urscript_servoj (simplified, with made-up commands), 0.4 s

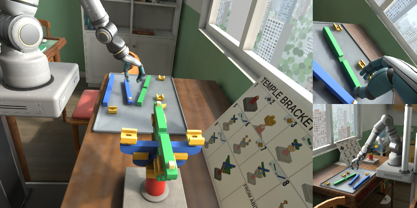R joints -56 17 -26 138 51 -10 -28, 397 163 103, 0 -1 -100, 99 13 0, 27, tips 13 19 105, 20 59 106, 6 59 105. Torso joints 588. Base. Camera 398 -684 493, 11 85 -51, 99 -7 10
servoj([-0.9743, 0.2890, -0.4543, 2.4075, 0.8970, -0.1790, -0.4910])
rq_move(169)
set_thumb([0.013, 0.019, 0.105])
set_index([0.020, 0.059, 0.106])
set_middle([0.006, 0.059, 0.105])
set_torso([0.588])
set_base([0.000, 0.000, 0.0000])

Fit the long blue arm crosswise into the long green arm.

servoj([-1.1105, 0.4327, -0.3995, 2.3383, 1.0584, -0.2448, -0.4509])
rq_move(168)
set_base([0.000, 0.000, 0.0001])
